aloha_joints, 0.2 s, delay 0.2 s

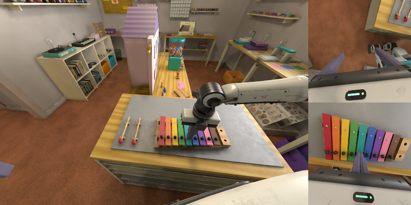R joints 99 62 -112 129 -96 76 87, 343 -245 80, 1 0 -100, -34 -94 -1, 0. L joints 127 88 -99 128 109 -111 43, 291 374 259, 0 0 -100, 0 -100 0, 128. Torso joints 365. Base. Head -14 44. Camera 146 -18 538, 70 -17 -69, -24 -97 0
[2.213, 1.530, -1.732, 2.229, 1.899, -1.929, 0.757, 1.00, 1.729, 1.089, -1.948, 2.259, -1.675, 1.334, 1.522, 0.00, 0.365, 0.000, 0.000, 0.000, -0.244, 0.768]

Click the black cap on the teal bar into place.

[2.211, 1.531, -1.733, 2.227, 1.897, -1.928, 0.753, 1.00, 1.746, 1.003, -1.934, 2.237, -1.631, 1.341, 1.578, 0.04, 0.365, 0.000, 0.000, 0.000, -0.244, 0.768]
